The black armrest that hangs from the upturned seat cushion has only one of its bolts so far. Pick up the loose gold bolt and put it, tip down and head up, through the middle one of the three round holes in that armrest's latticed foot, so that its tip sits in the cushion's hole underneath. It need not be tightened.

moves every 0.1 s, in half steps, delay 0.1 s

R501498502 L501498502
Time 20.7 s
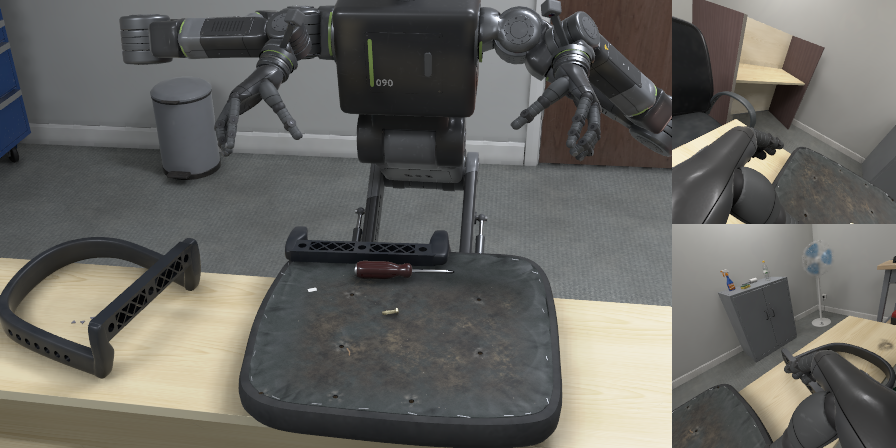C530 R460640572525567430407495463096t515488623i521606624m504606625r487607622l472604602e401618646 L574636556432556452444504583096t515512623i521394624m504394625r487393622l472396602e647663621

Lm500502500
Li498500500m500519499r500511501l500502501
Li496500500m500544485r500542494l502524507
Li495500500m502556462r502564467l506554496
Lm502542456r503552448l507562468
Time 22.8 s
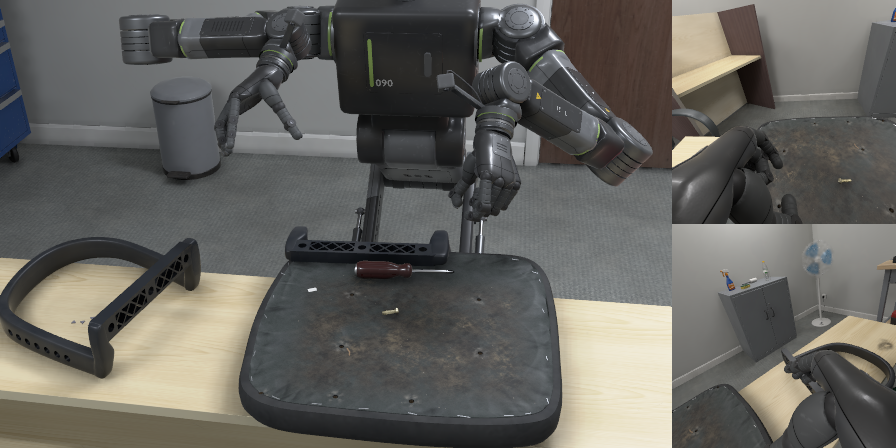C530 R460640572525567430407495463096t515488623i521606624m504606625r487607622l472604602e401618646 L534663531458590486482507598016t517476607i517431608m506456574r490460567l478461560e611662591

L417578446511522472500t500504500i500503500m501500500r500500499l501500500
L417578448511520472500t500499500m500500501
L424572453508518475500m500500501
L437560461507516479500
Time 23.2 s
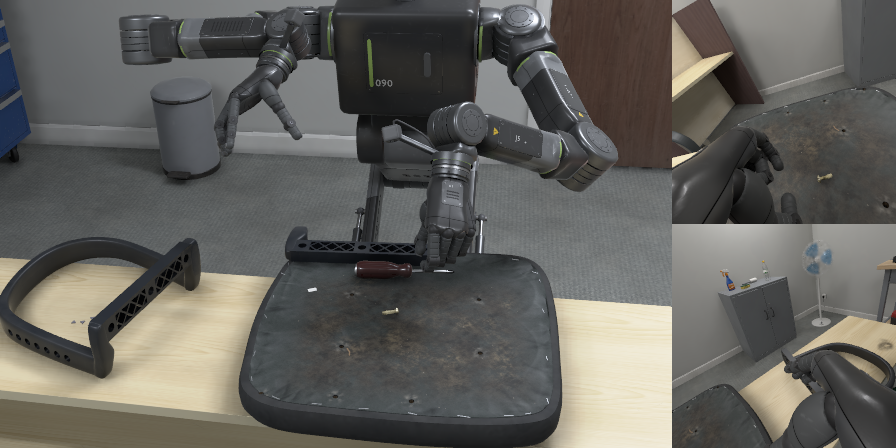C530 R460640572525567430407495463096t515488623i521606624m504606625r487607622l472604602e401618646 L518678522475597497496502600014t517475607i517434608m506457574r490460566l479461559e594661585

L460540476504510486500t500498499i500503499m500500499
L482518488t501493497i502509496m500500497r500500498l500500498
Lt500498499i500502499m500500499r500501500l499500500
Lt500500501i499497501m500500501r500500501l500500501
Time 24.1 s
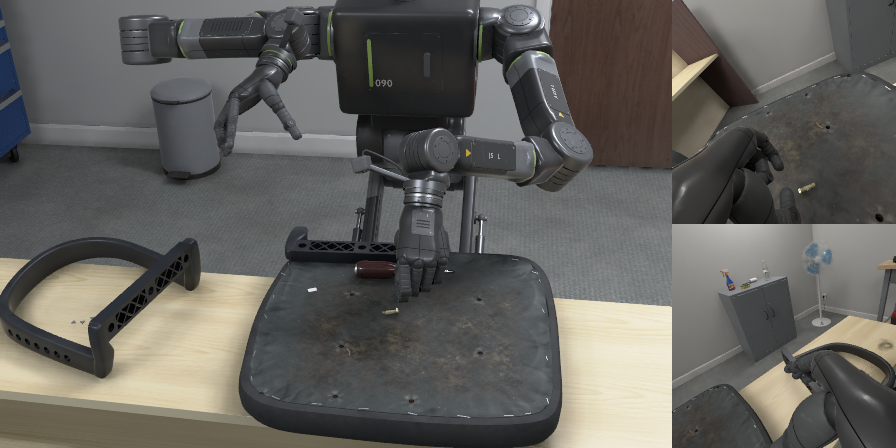C530 R460640572525567430407495463096t515488623i521606624m504606625r487607622l472604602e401618646 L513683518481598500501500600011t517472606i517434608m506457574r490460566l478461560e587660584

hold
hold
hold
L499524504t500498500i500503500e505506503
L497546505t500498499i500502499m500500499r500500499
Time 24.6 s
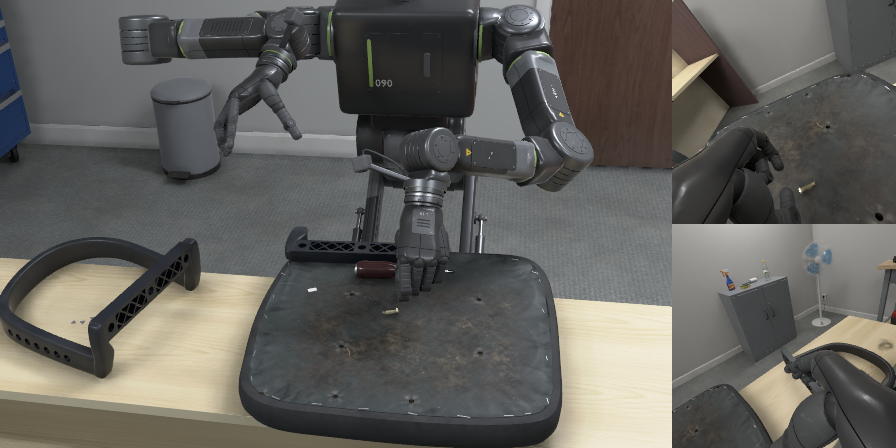C530 R460640572525567430407495463096t515488623i521606624m504606625r487607622l472604602e401618646 L513683519481598500501500600011t517472606i518434608m506457574r490460566l478461560e587660584

L495554505t500498500i500502500m500499500r501500500
L494538502m500499500r500500499
L494524502t500498499i500502499m500500498r500500498l501499498
L498516501t500501500i500501500m500500501r499500500l501500500
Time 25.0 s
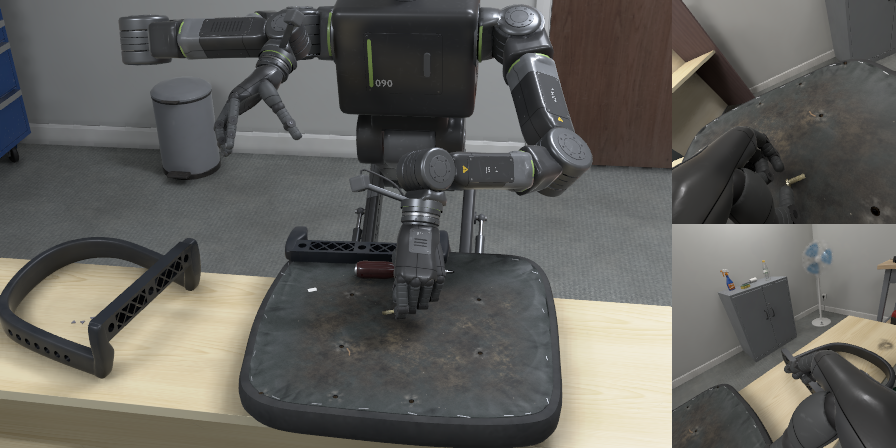C530 R460640572525567430407495463096t515488623i521606624m504606625r487607622l472604602e401618646 L512693519481598500501500600008t517469606i518436607m506456573r490460565l479461559e587663586

L501508502t501498499i501503499m500500499r500500499l500500499
Lt501501501i500500501m500500502r500500502l500501501
Lm500500501r500500501l500500501
Lt500501501
hold
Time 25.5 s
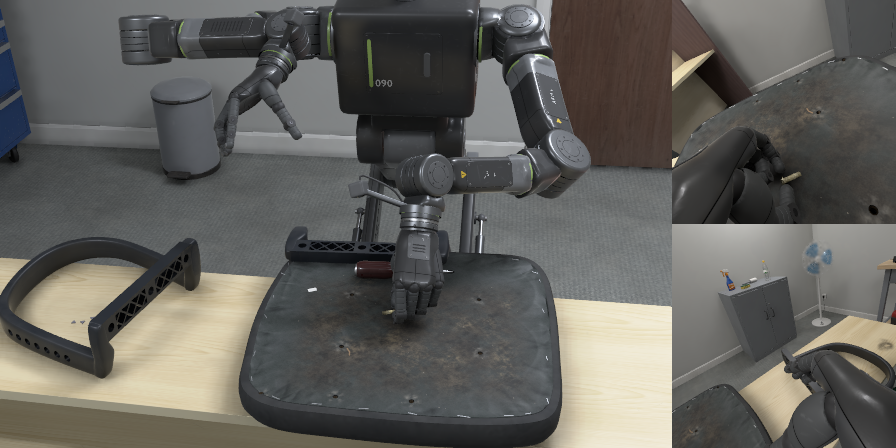C530 R460640572525567430407495463096t515488623i521606624m504606625r487607622l472604602e401618646 L512694519481598500501500600007t518469607i518437608m506456574r490460566l479461560e587664586

Lt499495500i500505500
Lt500495500
Li501505500
Lt500498500i501505500
Lt500503499i500501499
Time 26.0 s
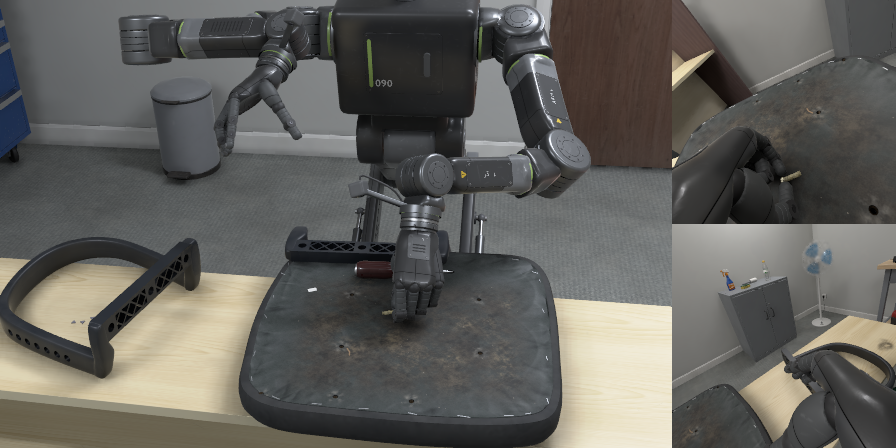C530 R460640572525567430407495463096t515488623i521606624m504606625r487607622l472604602e401618646 L512694519481598500501500600001t518465607i518442608m506456574r490460566l479461560e587664586

Lt500500498i500502498m500500498r500500499l500500499
Lm500500497r500500497l501500497
Lt500498499i500503499m500500497
Li500502500m500500497r500500497
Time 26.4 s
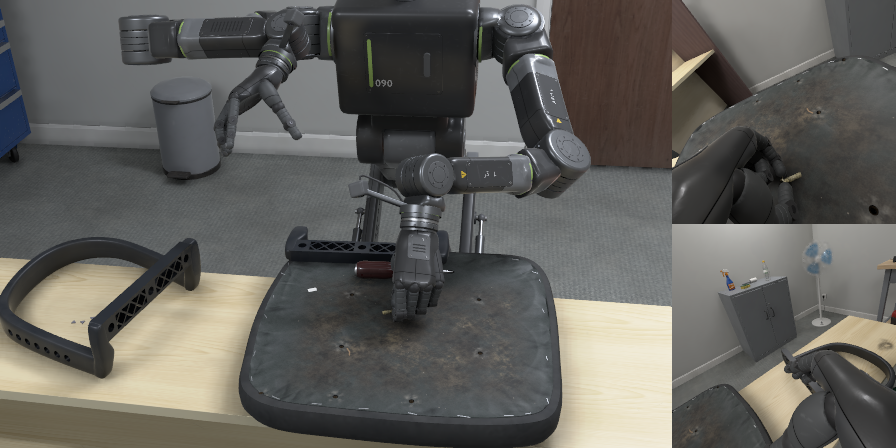C530 R460640572525567430407495463096t515488623i521606624m504606625r487607622l472604602e401618646 L512694519481598500501500600001t518466605i519443607m506456572r490460564l479461557e587664586

Lt500499500m500500497r500500497l500500498
Lm500500497r500499498l500499498
L502496501
L502490501r500499499
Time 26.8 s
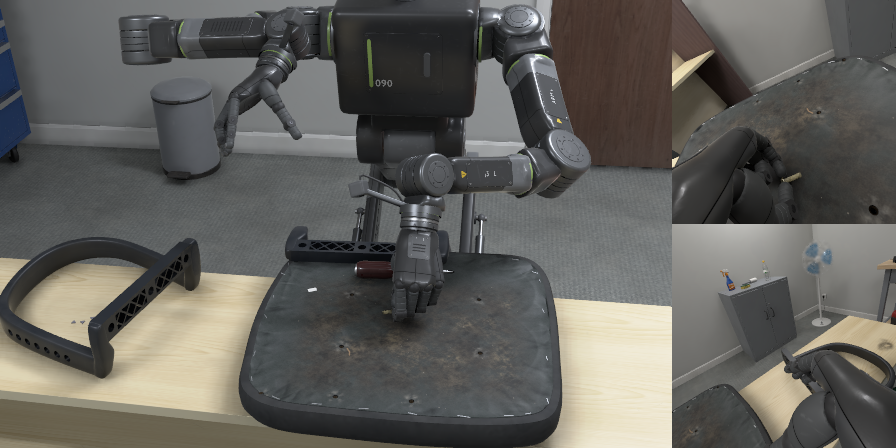C530 R460640572525567430407495463096t515488623i521606624m504606625r487607622l472604602e401618646 L512694519481598500501500600001t518466606i518443608m507456568r490459561l479460555e587664586

L502482501
L501468502t500498500i500503499
L501460502
L501468502
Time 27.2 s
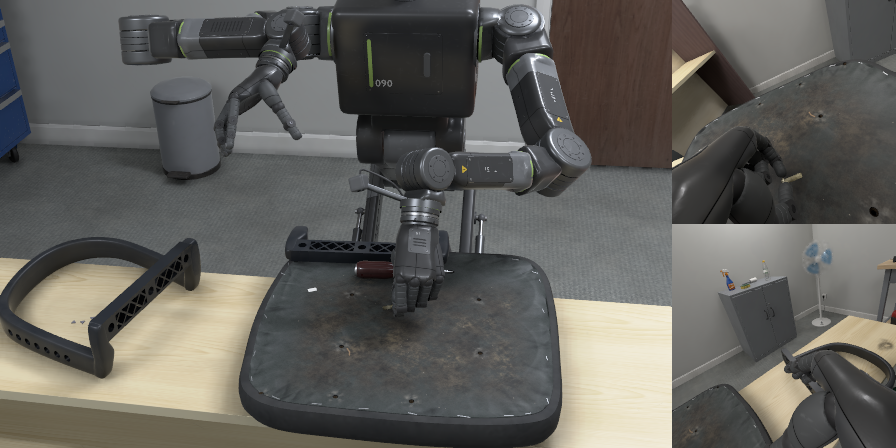C530 R460640572525567430407495463096t515488623i521606624m504606625r487607622l472604602e401618646 L512690519481598500501500600001t517466607i519444608m507456568r490459561l479460555e587662585

hold
hold
hold
L501494504495506495500
L498488509490512486500
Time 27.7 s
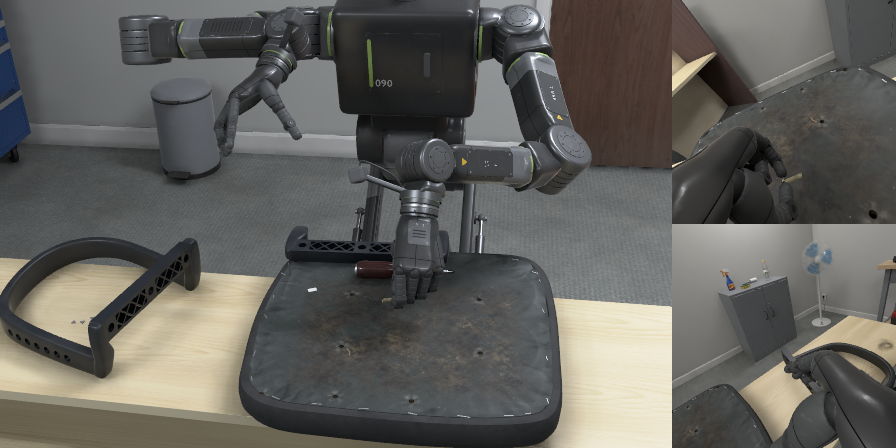C530 R460640572525567430407495463096t515488623i521606624m504606625r487607622l472604602e401618646 L512688519482598500502501600001t517466607i518444608m507456568r490459561l479460555e587661585

L497482511486518479500
L496480514482520474500
L494480516480522472500
L493482519479522470500
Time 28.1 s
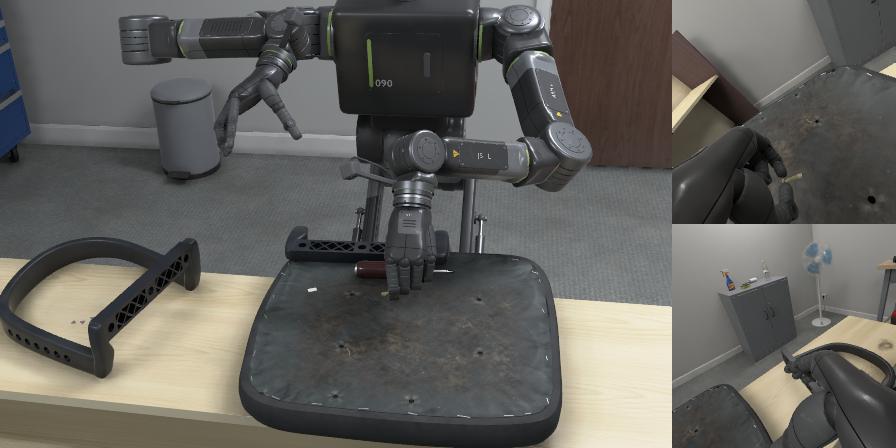C530 R460640572525567430407495463096t515488623i521606624m504606625r487607622l472604602e401618646 L511685521494599491513509599001t517466607i518444608m507456568r490459561l479460555e587660584

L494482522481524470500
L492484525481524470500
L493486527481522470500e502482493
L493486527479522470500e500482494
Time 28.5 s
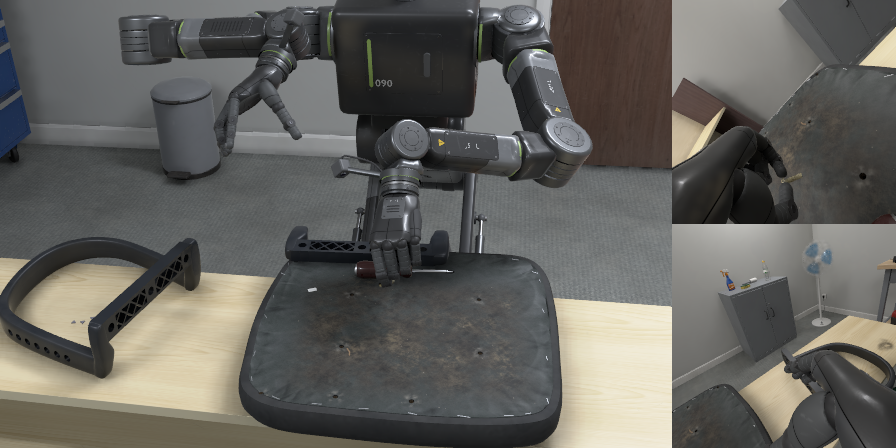C530 R460640572525567430407495463096t515488623i521606624m504606625r487607622l472604602e401618646 L511682524511597478531518593001t517466607i518444608m507456568r490459561l479460555e586657583

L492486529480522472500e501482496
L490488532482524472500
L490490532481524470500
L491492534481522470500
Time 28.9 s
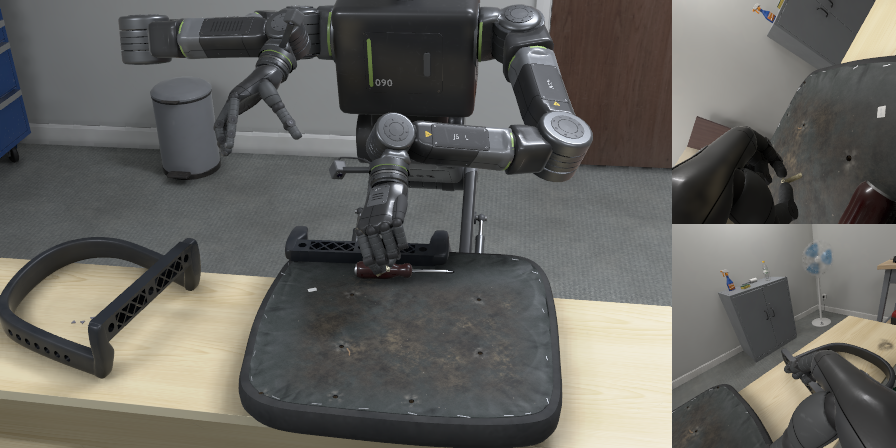C530 R460640572525567430407495463096t515488623i521606624m504606625r487607622l472604602e401618646 L509680529525589463548522585001t517466607i518444608m507456568r490459561l479460555e587654582

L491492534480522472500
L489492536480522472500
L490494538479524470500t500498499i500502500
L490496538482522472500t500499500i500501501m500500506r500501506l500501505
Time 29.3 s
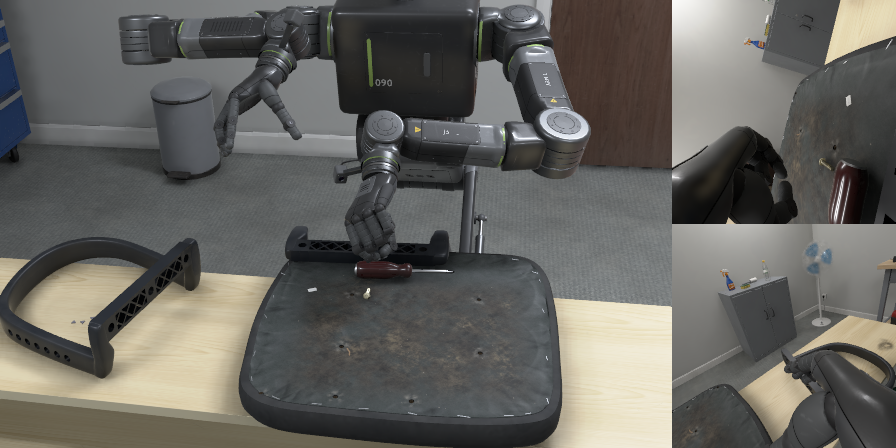C530 R460640572525567430407495463096t515488623i521606624m504606625r487607622l472604602e401618646 L507678535534577447564522573000t518464606i519446607m507456568r490459561l479460555e586652582

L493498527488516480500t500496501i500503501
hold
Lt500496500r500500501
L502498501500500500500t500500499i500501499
